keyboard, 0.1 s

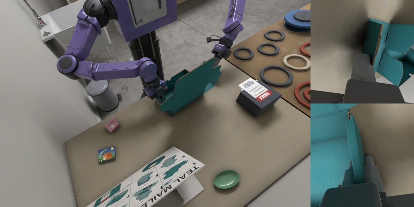R -55 630 401, 26 88 -40, -83 0 -56, 13. L 215 609 595, -47 71 -52, -60 -69 -41, 0. Base. Camera 653, -13 83 55, 99 15 0

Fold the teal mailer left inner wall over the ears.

R> x9 L> a5 f1 s3 z3
